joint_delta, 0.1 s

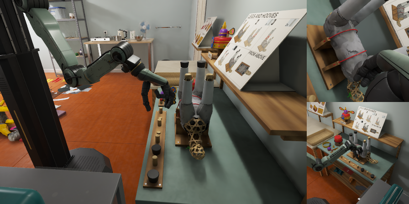R joints 24 26 94 15 -81 -51, 695 -218 215, 13 -31 -94, 92 40 0, 64, tips 19 14 149, 31 97 150, 8 97 150, -14 48 80. Torso joints 658. Base. Camera 759 -864 544, -12 89 -43, 99 11 -3

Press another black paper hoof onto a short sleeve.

R526486445503575476500i500500500r500500500 B500500500
